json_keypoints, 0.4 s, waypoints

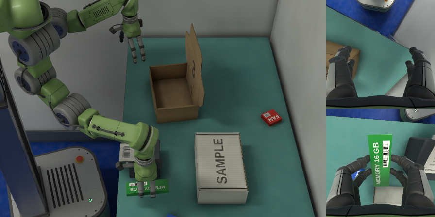R 314 -534 82, 0 -1 -100, 23 97 -1, 40, tips 19 -28 146, 18 29 146, -18 28 146, -18 -28 146. L 455 108 120, 0 0 -100, -12 99 0, 126, tips 18 74 146, 18 -74 147, -18 -74 146, -18 74 146. Base. Camera 99 -1330 1355, 22 64 -74, 95 -32 0
{"right": {"points": [313.4, -533.6, 201.8, 306.6, -563.7, 81.9, 320.7, -504.8, 81.6], "thumb": [18.7, -28.0, 146.2], "index": [18.4, 28.5, 146.1], "middle": [-18.4, 28.3, 145.9], "ring": [-18.4, -28.0, 146.2]}, "left": {"points": [454.7, 107.5, 240.3, 446.2, 180.6, 120.6, 463.2, 35.5, 119.9], "thumb": [18.1, 74.1, 146.3], "index": [18.4, -73.9, 146.5], "middle": [-18.4, -74.2, 146.4], "ring": [-18.4, 74.1, 146.4]}, "base": [0.0, 0.0, 0.000]}

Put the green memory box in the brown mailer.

{"right": {"points": [364.3, -454.2, 241.2, 358.9, -476.5, 121.3, 369.5, -432.2, 121.2], "thumb": [18.7, -18.3, 143.6], "index": [18.4, 13.5, 141.9], "middle": [-18.4, 13.4, 142.0], "ring": [-18.4, -13.9, 142.0]}, "left": {"points": [454.7, 107.7, 240.3, 446.3, 180.9, 120.6, 463.2, 35.8, 119.9], "thumb": [18.2, 73.4, 146.7], "middle": [-18.4, -74.1, 146.5], "ring": [-18.4, 74.0, 146.4]}}
